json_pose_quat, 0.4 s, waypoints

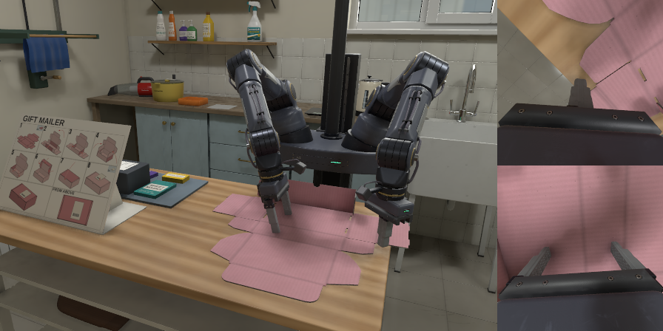R 582 -10 17, 0 26 -97, 100 2 0, 108. L 617 261 28, 0 0 -100, -70 -72 0, 0. Base. Camera 1515 272 498, -88 -36 -32, -39 92 1
{"right": {"position": [0.582, -0.010, 0.017], "rotation": [0.093, -0.693, -0.709, -0.091], "gripper": 0.108}, "left": {"position": [0.617, 0.261, 0.028], "rotation": [0.001, 0.926, -0.377, -0.002], "gripper": 0.000}, "base": [0.000, 0.000, 0.000]}

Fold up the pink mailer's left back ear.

{"right": {"position": [0.580, -0.010, 0.006], "rotation": [0.091, -0.691, -0.711, -0.091], "gripper": 0.110}, "left": {"position": [0.617, 0.257, 0.012]}, "base": [0.000, 0.000, -0.001]}
